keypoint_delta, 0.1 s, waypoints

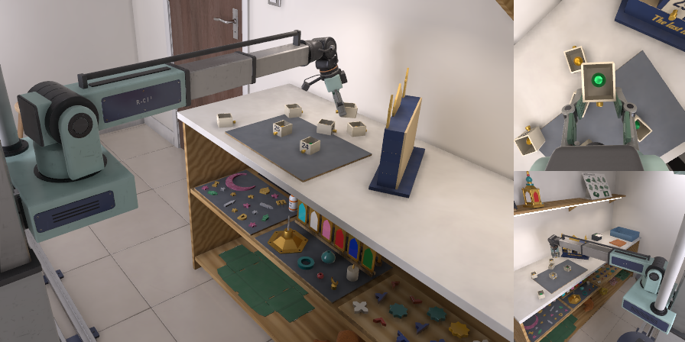R 297 679 1655, 35 94 0, 1 0 -100, 45. Base. Camera 801, 0 49 87, 100 -1 0

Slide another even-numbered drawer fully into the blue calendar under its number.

R543481437524496466491496482 B500500500
